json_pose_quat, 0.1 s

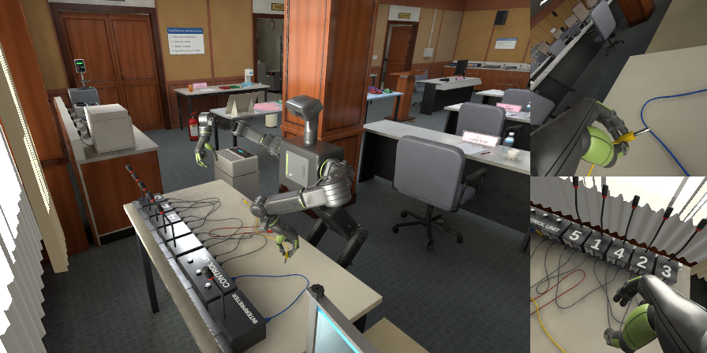R 383 -341 1078, -34 36 -87, 93 0 -37, 44, tips 15 17 124, 24 76 125, 7 77 125, -10 41 66, -21 39 60. L 356 261 878, 1 2 -100, 80 -60 0, 7, tips 15 -34 124, 24 -56 125, 6 -56 125, -10 -42 56, -22 -42 51. Base. Camera 983 1023 1642, -52 -75 -40, -82 57 0
{"right": {"position": [0.383, -0.341, 1.078], "rotation": [0.257, -0.708, -0.657, 0.002], "gripper": 0.044, "thumb": [0.015, 0.017, 0.124], "index": [0.024, 0.076, 0.125], "middle": [0.007, 0.077, 0.125], "ring": [-0.010, 0.041, 0.066], "little": [-0.021, 0.039, 0.060]}, "left": {"position": [0.356, 0.261, 0.878], "rotation": [0.007, -0.894, -0.448, -0.011], "gripper": 0.007, "thumb": [0.015, -0.034, 0.124], "index": [0.024, -0.056, 0.125], "middle": [0.006, -0.056, 0.125], "ring": [-0.010, -0.042, 0.056], "little": [-0.022, -0.042, 0.051]}, "base": [0.000, 0.000, 0.000]}

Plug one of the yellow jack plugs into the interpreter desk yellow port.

{"right": {"gripper": 0.045, "middle": [0.006, 0.077, 0.125]}, "left": {"position": [0.391, 0.303, 0.877], "rotation": [0.005, -0.949, -0.315, -0.016], "gripper": 0.000, "thumb": [0.016, -0.051, 0.118], "index": [0.023, -0.048, 0.122], "middle": [0.006, -0.050, 0.122], "ring": [-0.011, -0.042, 0.056]}}
